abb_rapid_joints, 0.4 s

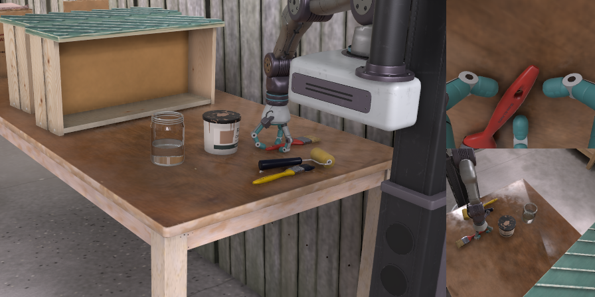R joints 19 91 56 33 -19, 484 -146 -1, 1 0 -100, 100 0 1, 44, tips 0 -29 111, 25 14 111, -25 14 111. Torso joints 743. Camera -637 923 524, 74 -59 -32, -62 -79 3
MoveAbsJ [19.1,91.1,55.5,32.7,-18.8], vmax, fine, tool0;
g_MoveTo 44.0;
Set_thumb [0.0,-29.1,110.7];
Set_index [24.9,14.4,110.6];
Set_middle [-24.5,14.1,110.8];
Set_torso [743.1];

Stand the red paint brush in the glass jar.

MoveAbsJ [19.0,90.8,56.1,32.5,-18.7], vmax, fine, tool0;
g_MoveTo 33.1;
Set_thumb [0.0,-25.1,109.8];
Set_index [18.9,11.4,108.7];
Set_middle [-19.6,11.2,109.0];
